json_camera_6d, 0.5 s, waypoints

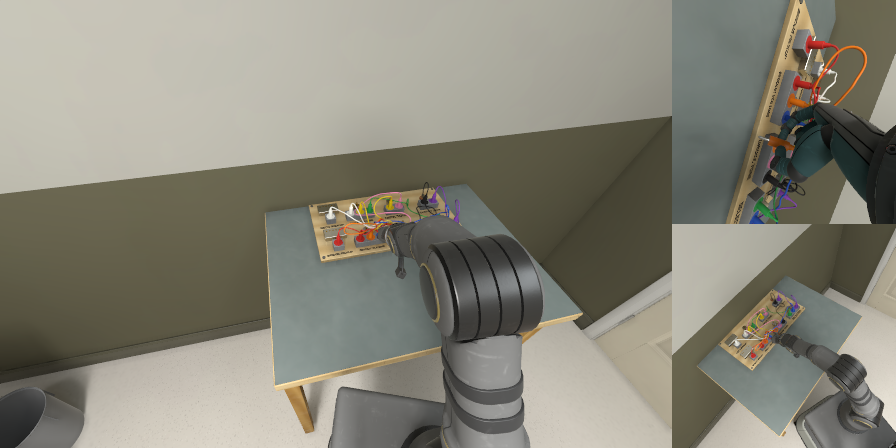R 177 47 784, 59 20 78, -71 -32 62, 1, tips 13 28 90, 18 47 92, 5 38 53. Base. Camera 655, 0 -70 -71
{"arm": {"position": [0.177, 0.047, 0.784], "rotation": [-0.374, 0.926, 0.050, -0.714, -0.322, 0.622], "gripper": 0.001, "thumb": [0.013, 0.028, 0.090], "index": [0.018, 0.047, 0.092], "middle": [0.005, 0.038, 0.053]}, "base": [0.000, 0.000, 0.000]}

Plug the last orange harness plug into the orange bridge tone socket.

{"arm": {"position": [0.193, 0.026, 0.792], "rotation": [-0.304, 0.885, 0.352, -0.884, -0.400, 0.242], "gripper": 0.000, "thumb": [0.016, 0.039, 0.085], "index": [0.017, 0.036, 0.086], "middle": [0.005, 0.038, 0.053]}, "base": [0.000, 0.000, 0.000]}
